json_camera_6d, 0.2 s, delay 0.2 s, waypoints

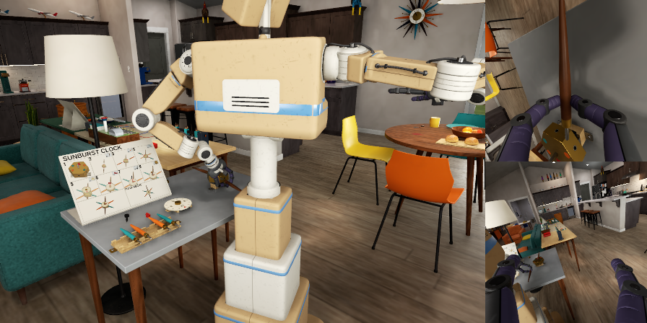R 580 -238 1153, -55 -11 83, 83 8 56, 126, tips 0 -74 146, 0 74 147. L -66 101 1507, 42 62 66, -65 72 -26, 8, tips 0 12 145, 0 -13 146. Base. Camera 637, -2 -95 -31
{"right": {"position": [0.580, -0.238, 1.153], "rotation": [0.129, -0.990, -0.047, 0.827, 0.082, 0.556], "gripper": 0.126, "thumb": [0.000, -0.074, 0.146], "index": [0.000, 0.074, 0.147]}, "left": {"position": [-0.066, 0.101, 1.507], "rotation": [0.634, 0.312, -0.708, -0.647, 0.716, -0.263], "gripper": 0.008, "thumb": [0.000, 0.012, 0.145], "index": [0.000, -0.013, 0.146]}, "base": [0.000, 0.000, 0.000]}

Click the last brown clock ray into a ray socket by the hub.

{"right": {"position": [0.580, -0.239, 1.155], "rotation": [0.129, -0.991, -0.047, 0.827, 0.081, 0.556], "gripper": 0.126, "thumb": [0.000, -0.074, 0.146], "index": [0.000, 0.074, 0.147]}, "left": {"position": [-0.034, 0.095, 1.562], "rotation": [0.722, 0.193, -0.664, -0.527, 0.775, -0.348], "gripper": 0.000, "thumb": [0.000, -0.024, 0.121], "index": [0.000, 0.039, 0.102]}, "base": [0.000, 0.000, 0.000]}
